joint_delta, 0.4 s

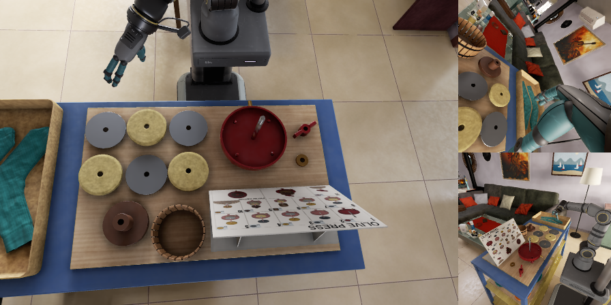R joints -7 -14 -32 111 -41 43 31, 400 -252 1123, -2 -27 -96, 76 -63 16, 81, tips 13 -10 103, 18 89 104, 3 90 105. Torso joints 522. Base. Camera 800 -89 1692, -30 11 -95, 8 99 9

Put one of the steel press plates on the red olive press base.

R584645663614388336876500i500500500 B500500500
